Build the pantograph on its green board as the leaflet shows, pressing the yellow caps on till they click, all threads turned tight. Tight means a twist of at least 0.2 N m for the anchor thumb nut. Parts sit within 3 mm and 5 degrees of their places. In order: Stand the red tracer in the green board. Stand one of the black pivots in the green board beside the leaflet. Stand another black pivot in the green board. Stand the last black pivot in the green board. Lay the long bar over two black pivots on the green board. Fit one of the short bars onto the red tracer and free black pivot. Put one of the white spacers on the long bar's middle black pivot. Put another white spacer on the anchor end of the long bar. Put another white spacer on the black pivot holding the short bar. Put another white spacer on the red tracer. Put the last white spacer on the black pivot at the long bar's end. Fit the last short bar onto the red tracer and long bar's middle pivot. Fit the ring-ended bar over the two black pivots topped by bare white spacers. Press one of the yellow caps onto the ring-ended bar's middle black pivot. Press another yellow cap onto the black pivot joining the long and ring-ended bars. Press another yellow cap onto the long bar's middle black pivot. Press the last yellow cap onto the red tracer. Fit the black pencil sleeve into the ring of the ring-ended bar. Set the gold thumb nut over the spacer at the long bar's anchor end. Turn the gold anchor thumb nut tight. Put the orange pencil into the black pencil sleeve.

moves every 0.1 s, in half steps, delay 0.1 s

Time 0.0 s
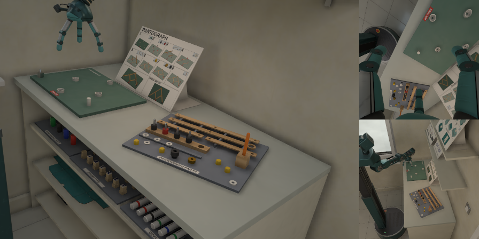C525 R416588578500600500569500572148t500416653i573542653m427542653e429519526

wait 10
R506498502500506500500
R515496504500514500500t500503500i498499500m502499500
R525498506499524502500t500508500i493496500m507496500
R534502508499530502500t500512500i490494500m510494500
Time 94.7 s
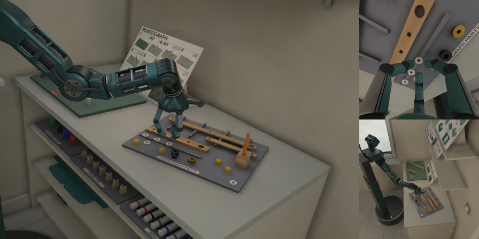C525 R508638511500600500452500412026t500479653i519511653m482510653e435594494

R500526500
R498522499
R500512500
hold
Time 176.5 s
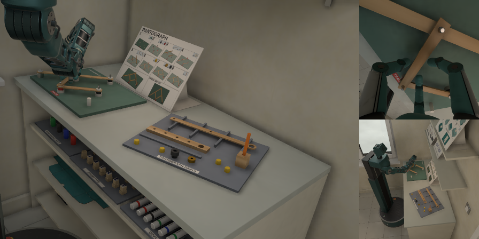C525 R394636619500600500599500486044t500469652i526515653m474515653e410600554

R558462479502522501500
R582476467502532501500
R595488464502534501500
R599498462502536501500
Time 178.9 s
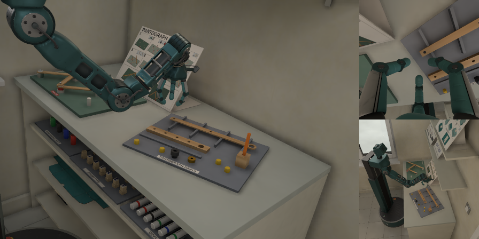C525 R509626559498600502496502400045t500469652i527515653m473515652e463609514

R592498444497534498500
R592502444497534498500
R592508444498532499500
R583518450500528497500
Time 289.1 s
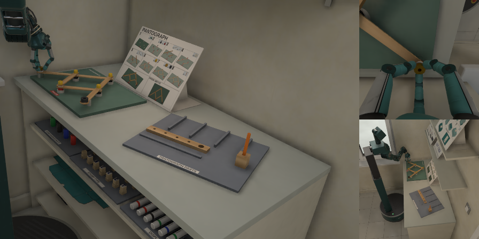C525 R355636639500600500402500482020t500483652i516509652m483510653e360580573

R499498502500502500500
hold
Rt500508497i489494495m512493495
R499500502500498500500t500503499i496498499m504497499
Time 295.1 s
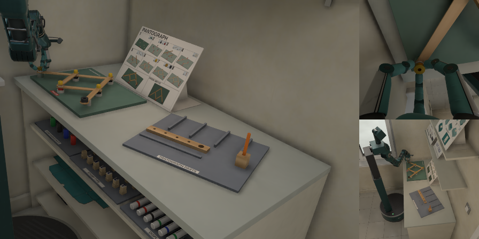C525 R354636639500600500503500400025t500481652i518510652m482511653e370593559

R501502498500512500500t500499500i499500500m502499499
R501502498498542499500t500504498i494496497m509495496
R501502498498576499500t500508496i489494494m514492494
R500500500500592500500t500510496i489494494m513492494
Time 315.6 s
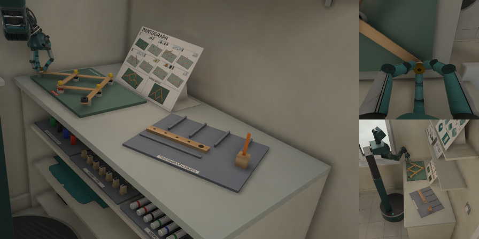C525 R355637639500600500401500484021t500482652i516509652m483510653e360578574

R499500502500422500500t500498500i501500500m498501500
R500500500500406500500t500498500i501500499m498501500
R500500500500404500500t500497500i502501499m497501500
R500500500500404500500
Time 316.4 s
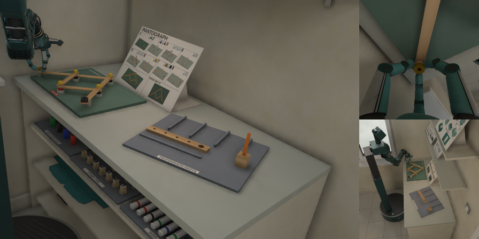C525 R355637639500600500487500401030t500477652i520512652m479512653e370593559

Rt500504500m505497500
R500500500500502500500t500504500i497498500m499500500
R501500498500512500500t500504500i497498500
R501502498500544500500t500501500i501500500m501499499
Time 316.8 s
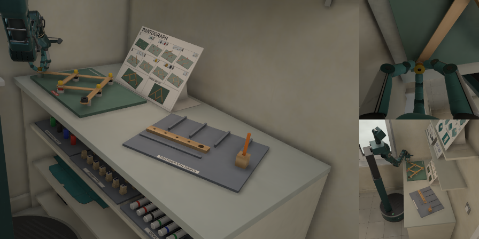C525 R355637639500600500502500400024t500481652i517510652m481511653e370593559

R501502498499576502500t500505497i494497497m508495497
R498500499500592500500t500509495i490494494m513492494
R498500499498596499500t500511495i488493494m514492494
R500500500500596500500t500512495i487492493m515491493
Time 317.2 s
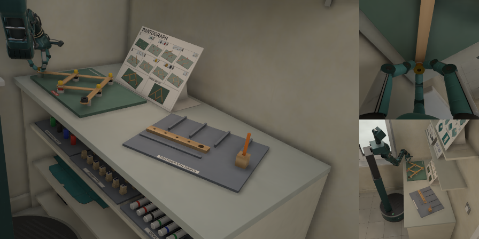C525 R355637639499600500455500410021t500482652i516509652m482510652e367591561

R499498502500594500500t500513494i486492492m516491492
R499498502500594500500t500512494
R499498502501588498500i486491492
R499498502501556498500
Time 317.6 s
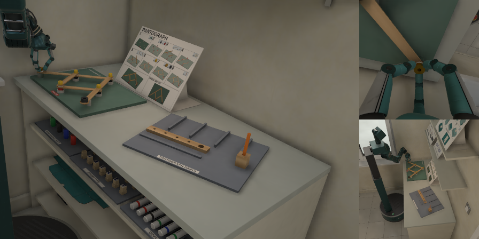C525 R355637639499600500408499462020t500483652i516509651m483510652e361582570

R500498503500520500500
hold
hold
R500498503500498500500t500506497i493495496m508495496
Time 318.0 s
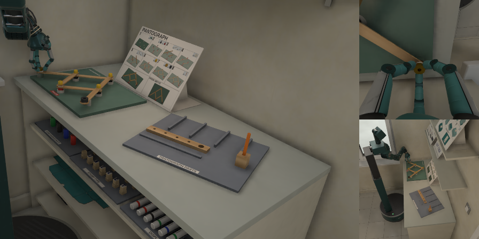C525 R355637639500600500401500486020t500483652i516509651m483510652e360578574

R500498503500490500500t500499500i499500500m501500500
R499498502500456500500i501500500m499500500
R499500502500422500500t500499500i501500500m498501500
R501500498500406500500t500498500i501500499m498501500
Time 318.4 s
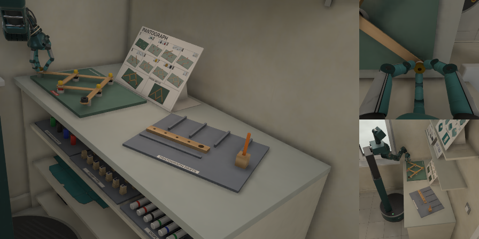C525 R354637639500600500404500472023t500481652i518510652m483510652e360580572

R501500498502402501500t500498500i501501499m497502500
R500502500500404500500m498501500
R502502501500404500500t500498500m499500500
R503500500500404500500t500498500i501501501
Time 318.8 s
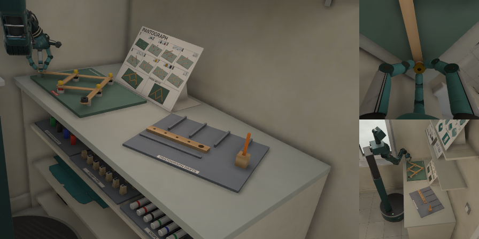C525 R354637639500600500454500411028t500479652i519511651m480512652e367591561

R503500500500412500500t500502500i500500501m502499500
R500500500502446501500t500504500i498499501m504498500
Rt500504500i497498500
R501500498500502500500t500504500i496498500m500500501
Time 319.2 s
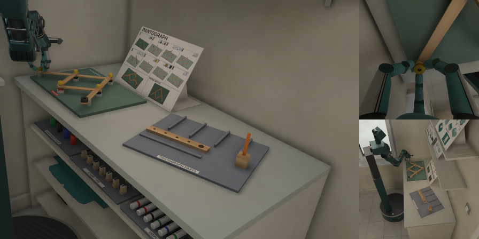C525 R354637639500600500502500400026t500480652i519511652m481511652e370593559

R503500500498512499500t500499500i496498500m499501500
R501500498498542499500t500503499i496498499m505497498
R501500498499576502500t500508496i492495495m512493494
R498500499500592500500t500510495i489494493m514492493
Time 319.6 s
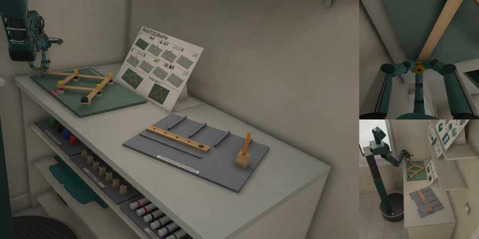C525 R355637639500600500481500402022t500481652i516509652m482511653e368592560

R499500502501596498500t500511495i488493493m514492493
R499500502501596498500t500512495i487493493m515491492
R499498502500596500500t500512495i486492493m516491492
R499498502500596500500
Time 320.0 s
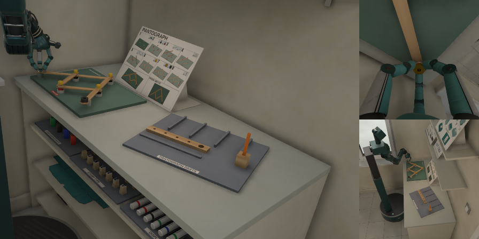C525 R355637639500600500427500432020t500483652i515509651m483510652e364587565

R500498503500588500500t500509496i490494495m512493495
R500498503500552500500t500503498i496498498m504498498
R500498503500510500500t500499500i500500499m499500500
R500500503500462500500t500498500i501500500m499501500
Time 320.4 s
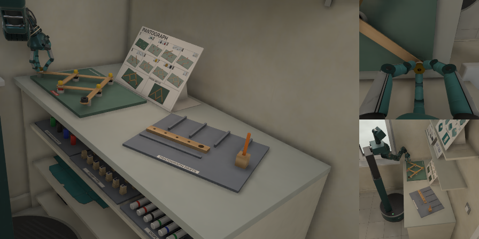C525 R355637639500600500401500483021t500482652i516509652m483510652e360578574

R500500503499422502500t500498500i501500500m498501500
R500500500499406502500t500498500i501500499m498501500
R500500500500404500500t500498500m498501500
R501500498500404500500m499500500
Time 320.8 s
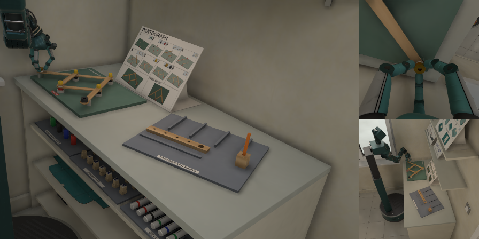C525 R354637639500600500419500441026t500480652i518511652m481511652e363585567

R501500498502404501500
R501500498502404501500t500499500
R503500500500410500500t500502500i500500501m502499500
R502500501500446500500t500504500i498499501m504498500
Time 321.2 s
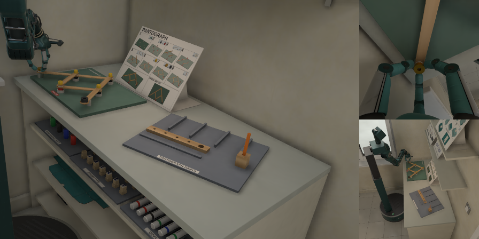C525 R354637639500600500479500402028t500478652i519511651m480511652e369592560

hold
R500502500500502500500t500504500i497498500m499500500
R501502498500512500500t500499500i496498500
R501500498500542500500t500501500i499500500m502499499
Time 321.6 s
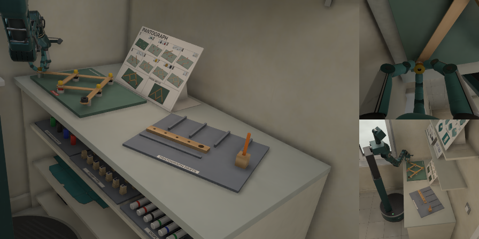C525 R355637639500600500501500400023t500481652i517510652m481511653e370593559

R501500498500576500500t500505498i495497497m508495497
R497500500500592500500t500510496i491495495m513492495
R499500502500594500500t500512494i488493493m515491492
R499500502500594500500t500513494i487492493m515491492
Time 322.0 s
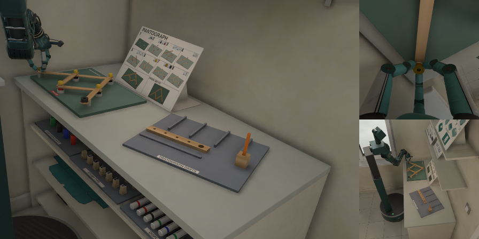C525 R355637639500600500455500411021t500482652i516509652m482510652e367591561

R499498502500596500500i486491492m516490492
R499498502500596500500m515491492
R500498503498588499500t500509495i489493494m512493494
R500498503498554499500t500503498i496498498m504498498
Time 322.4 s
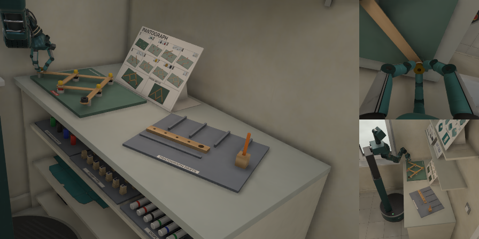C525 R355637639499600500405500469020t500483652i515509651m483510652e360579573

R500498503500510500500t500499500i501500500m499500500
R500498503500460500500t500499500m499501500
R500500503500422500500t500498500i501501500m498501500
R500500500500406500500t500498500i501500499m498501500
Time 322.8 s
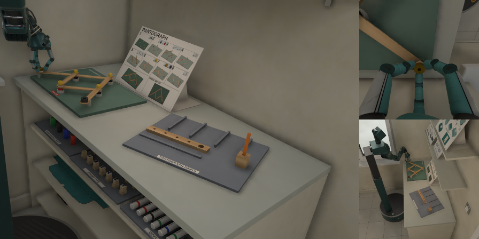C525 R355637639500600500404500472024t500481652i518510652m482510652e360580572

R500500500502404501500t500498500m498501500
R501500498502404501500m499500500
R501500498500404500500
R501500498500404500500t500499500
